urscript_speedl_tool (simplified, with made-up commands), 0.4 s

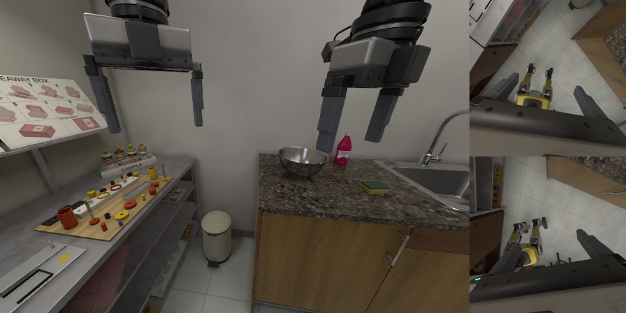R 184 67 238, 0 100 0, 91 0 41, 110. L -119 43 251, 0 100 0, 91 0 41, 110. Base. Head -24 22. Camera 511, 0 38 93, 100 0 0

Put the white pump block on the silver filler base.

right: speedl(in_tool([0.000, 0.000, 0.000, 0.00, 0.00, 0.00]), a=5)
right: rq_move(0)
left: speedl(in_tool([0.000, 0.000, 0.000, 0.00, 0.00, 0.00]), a=5)
left: rq_move(0)
set_base([0.102, 0.000, 0.002])
set_head([0.00, 0.00])
